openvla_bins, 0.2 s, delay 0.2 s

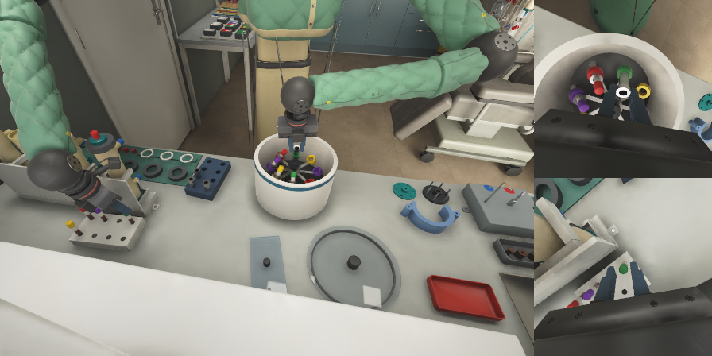R -410 84 696, 15 48 86, 85 37 -36, 26. L 96 -99 794, 9 52 85, 100 -3 -9, 23. Base. Camera 1429, 1 -70 -72

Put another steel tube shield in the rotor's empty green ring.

128 130 130 128 128 128 60 128 130 135 130 130 139 0 128 128 128
